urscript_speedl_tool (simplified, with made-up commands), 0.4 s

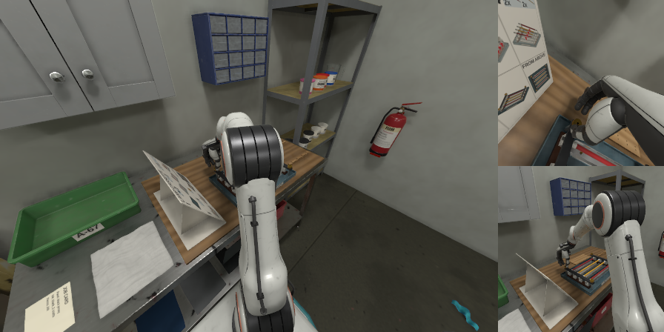R -191 552 713, -1 100 0, -66 0 75, 36, tips 20 37 177, 33 94 178, 9 94 178, -14 58 89, -31 57 81. Base. Head -42 38. Camera 665, 0 62 79, 100 0 0

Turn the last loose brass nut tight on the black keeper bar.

speedl(in_tool([0.004, 0.071, 0.002, 0.01, 0.00, 0.00]), a=5)
rq_move(194)
set_thumb([0.001, 0.007, -0.001])
set_index([0.000, 0.000, 0.000])
set_middle([0.000, 0.000, 0.000])
set_ring([0.000, -0.004, 0.007])
set_little([0.002, 0.000, 0.007])
set_base([0.000, 0.000, 0.000])
set_head([0.00, 0.00])
